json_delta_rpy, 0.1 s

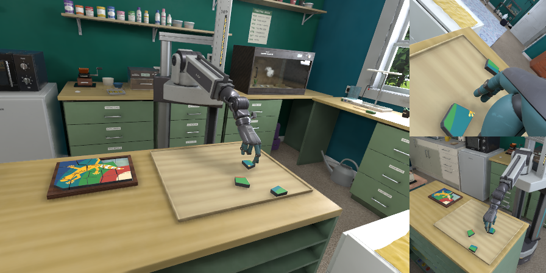R 529 337 57, 0 -1 -100, 85 52 -1, 67, tips 15 6 122, 24 88 123, 7 88 123, -8 32 78, -18 32 70. Base. Camera 1405 137 490, -92 0 -38, -4 100 9

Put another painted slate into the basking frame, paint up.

{"arm": {"position": {"x": -1.4, "y": 1.0, "z": -3.5}, "grip": 0.73}}
